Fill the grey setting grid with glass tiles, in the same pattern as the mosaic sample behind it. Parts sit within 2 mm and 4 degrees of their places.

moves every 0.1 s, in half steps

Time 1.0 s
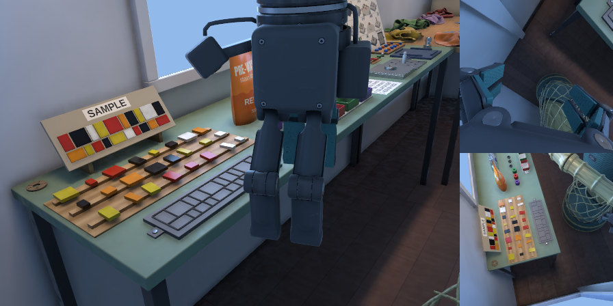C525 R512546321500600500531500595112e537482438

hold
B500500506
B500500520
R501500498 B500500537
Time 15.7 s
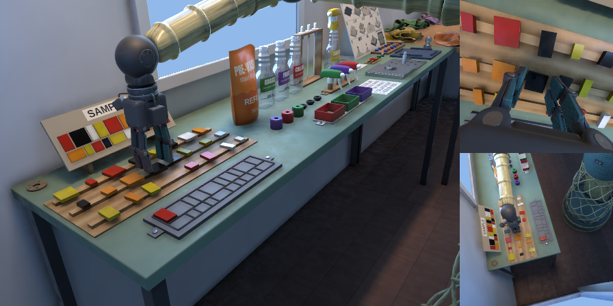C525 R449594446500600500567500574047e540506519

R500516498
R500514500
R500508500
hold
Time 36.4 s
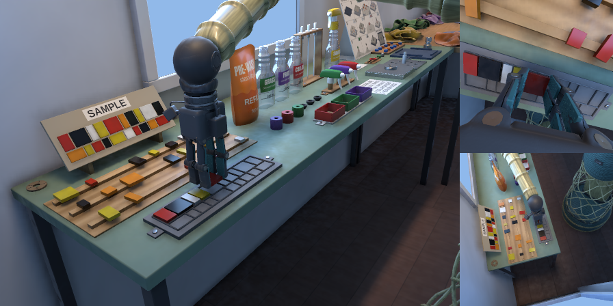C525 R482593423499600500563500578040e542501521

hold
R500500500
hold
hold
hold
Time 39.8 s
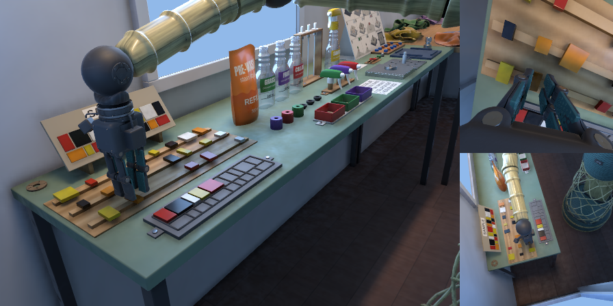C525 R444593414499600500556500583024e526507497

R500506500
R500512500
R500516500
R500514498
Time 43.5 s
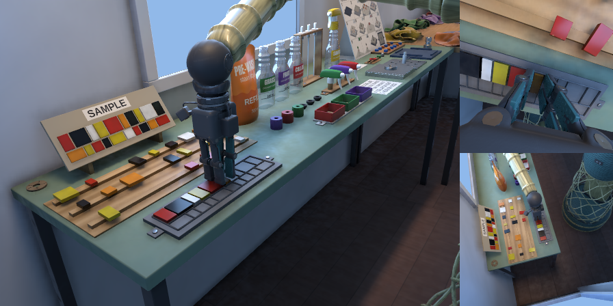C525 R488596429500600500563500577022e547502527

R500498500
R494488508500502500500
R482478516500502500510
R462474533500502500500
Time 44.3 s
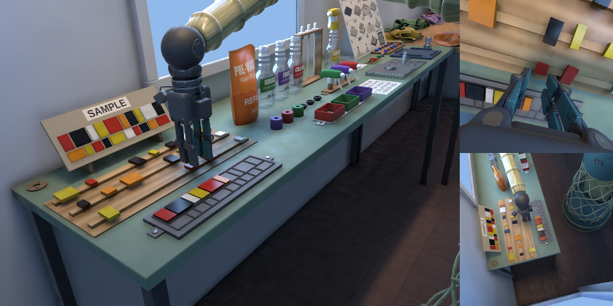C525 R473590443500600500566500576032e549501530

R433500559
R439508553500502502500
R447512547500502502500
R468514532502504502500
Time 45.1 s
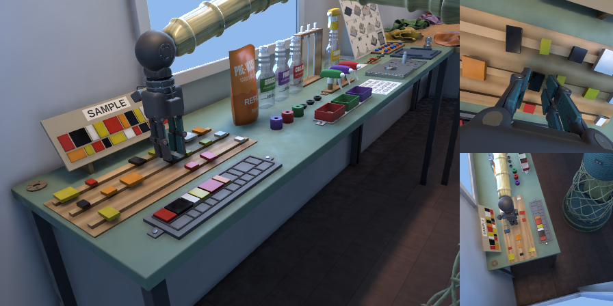C525 R457593457500600500568500573032e548505530

hold
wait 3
R500506500
R500512500
R500516498
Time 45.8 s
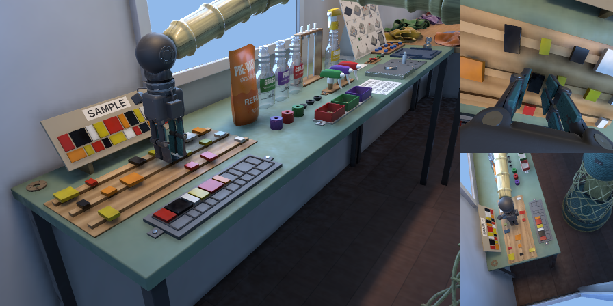C525 R457595457500600500568500573032e548506530

R500512498
R502508500
R502502500
hold
R500498498500500500489
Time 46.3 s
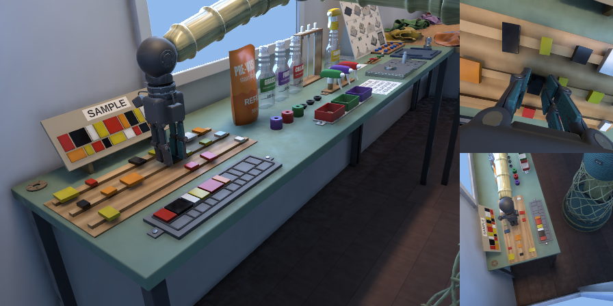C525 R457596457499600500568500573032e548506530

hold
hold
hold
hold
hold
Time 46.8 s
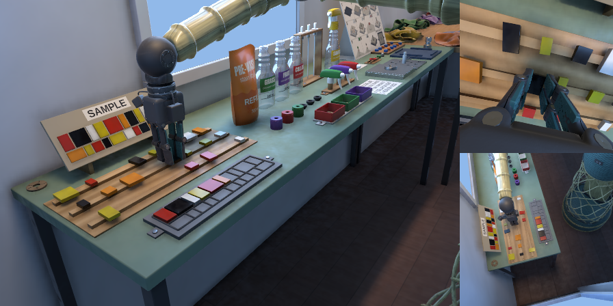C525 R457596457500600500568500573025e548506529

R500498498
R506486494
R518474488500498500500
R542468473
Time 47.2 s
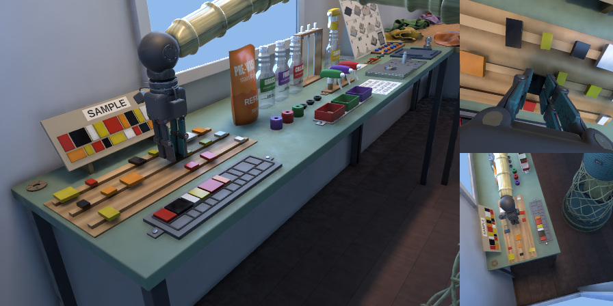C525 R460593455499600500568500574025e548505530

R565472457500498500500
R575482449500496498500
R577490447500496498500e510496510
R579500447e508500508
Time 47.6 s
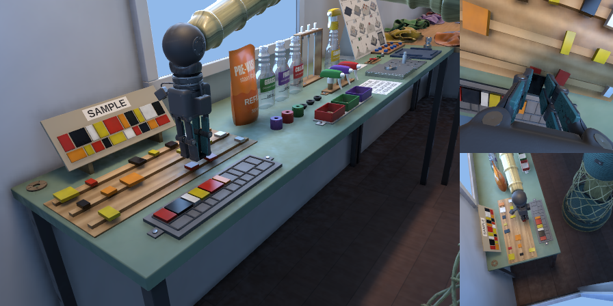C525 R476589444499600501566500575025e551502533

R577506449498498498500
R571512453498496498500
R561516459
R540516473500498498500
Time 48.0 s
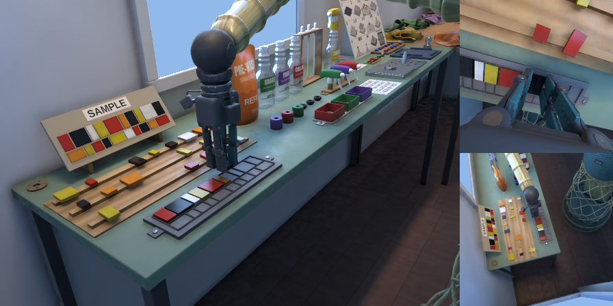C525 R490592435500600500564500576025e552501533

R520514486500498500500
R506508494500498500500
hold
hold
hold
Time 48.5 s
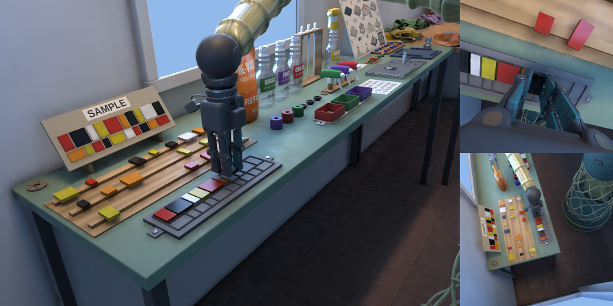C525 R492594434500600500564500577025e551502532

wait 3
R502504498
R502508498
R500510500
R500508500500500500510
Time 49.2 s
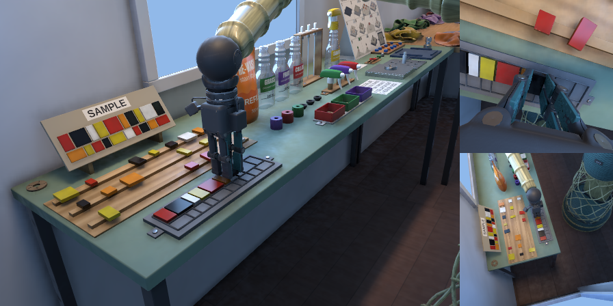C525 R492595434500600500564500577025e551502532

R500504498500500500505
hold
hold
R500498502
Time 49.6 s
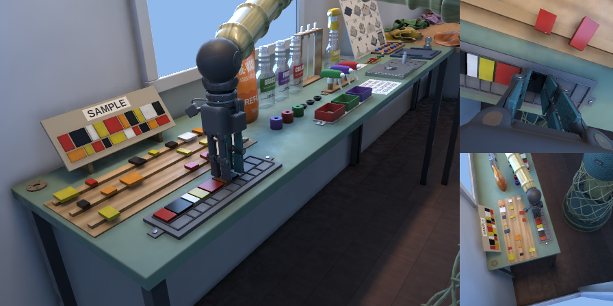C525 R492596434500600500564500577030e551502532

R494488508
R484478518500498500494
R465474540
R447476561
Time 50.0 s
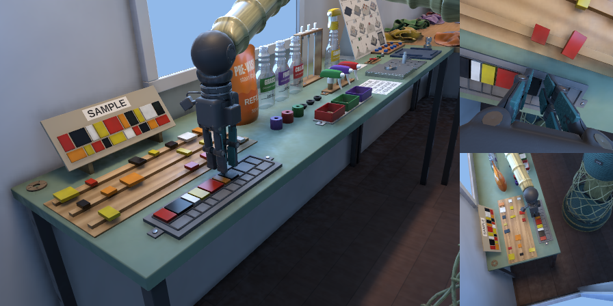C525 R488592438500600500563500578024e553501534

R439482571
R437490571500498500500e514510516
R439496571e510512512
R439502571e508510510
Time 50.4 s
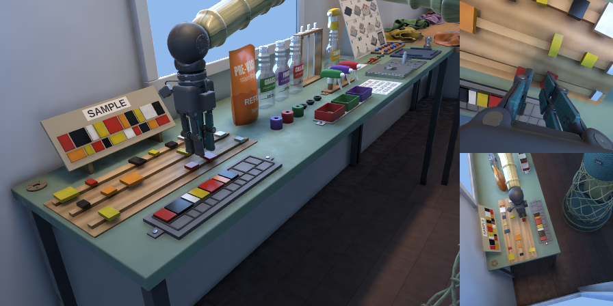C525 R474589454500600500562500578024e556502537

R445508563502498502500e502510504
R453512553e500510502
R468514536e498510500
R484514518
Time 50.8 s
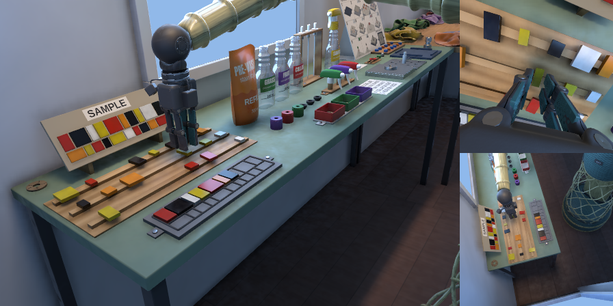C525 R464592466500600500562500579024e556505538

R496508504500498500500
R500502500
hold
hold
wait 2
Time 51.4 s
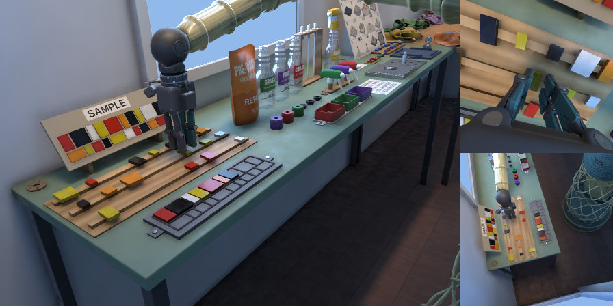C525 R464593467500600500561500579024e556505538

R500498498
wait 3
R500506498
R500512498
R500516498
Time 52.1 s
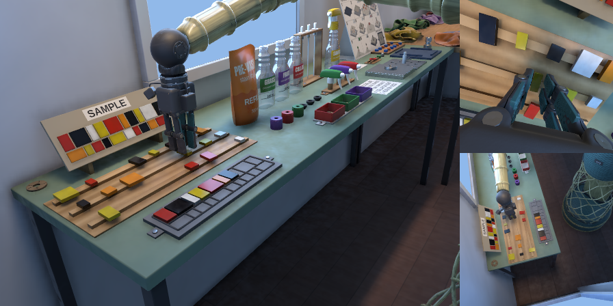C525 R464594467500600500561500579024e555506538

R500514498
R500508500
hold
hold
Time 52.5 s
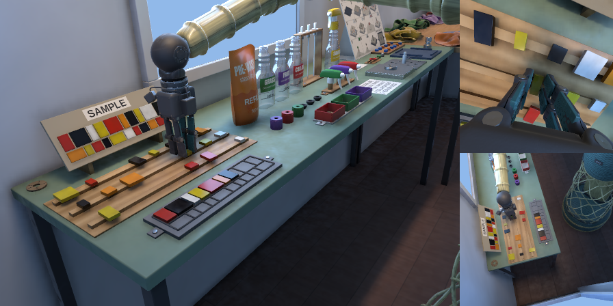C525 R463596467500600500561500579024e555507537

R502498498500500500489
hold
hold
hold
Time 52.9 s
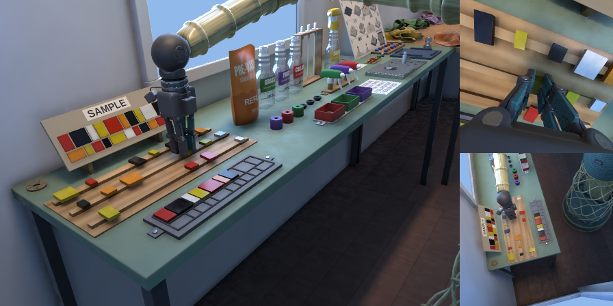C525 R464596467500600500561500579017e555507537

R502492496
R510480490
R526470476500502500500
R551470457
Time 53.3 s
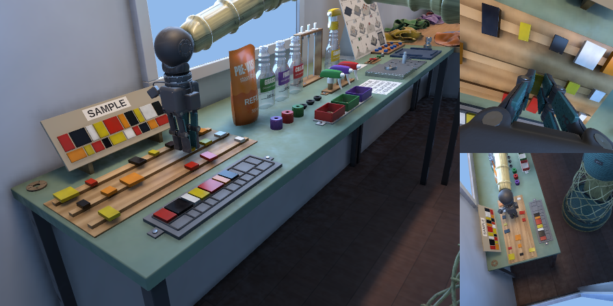C525 R468592463500600500562500579017e556505538

R567476443
R573486437500502500500
R573496435e502498502
R573504437
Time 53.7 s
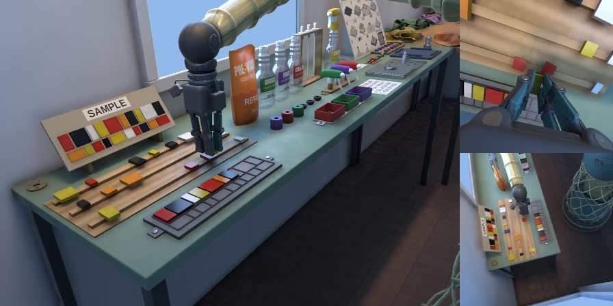C525 R483590449499600500562501578017e558502539

R569510441500502498500
R561514447
R547514459
R526516476
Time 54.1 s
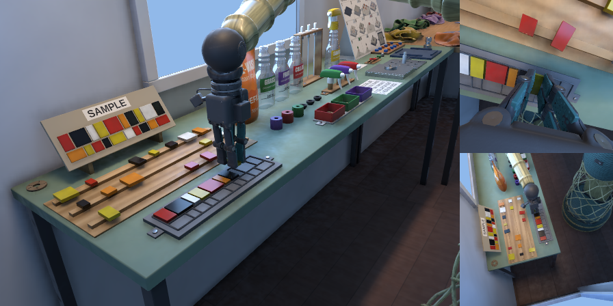C525 R495593439499600500563500578017e556501537

R512512488
R504506496500502500500
hold
hold
